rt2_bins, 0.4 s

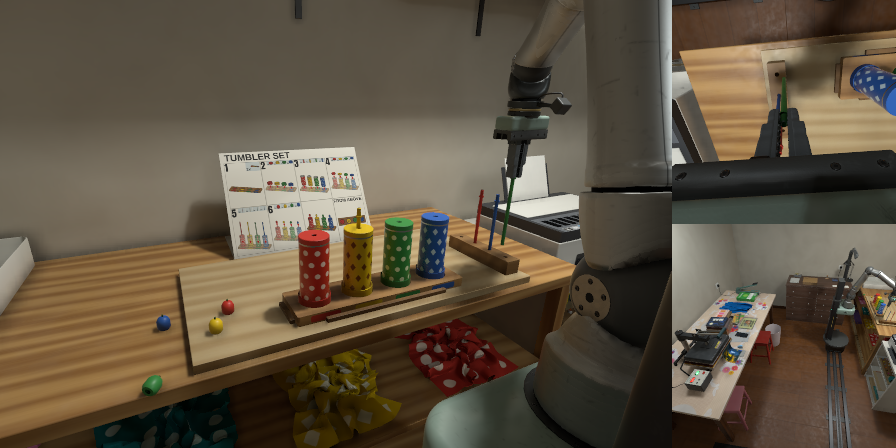R 429 -262 262, 0 0 -100, 0 100 0, 7. Base. Camera -148 447 419, 86 -40 -33, -42 -91 1

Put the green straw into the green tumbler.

0 134 188 171 128 128 128 236 128 128 128
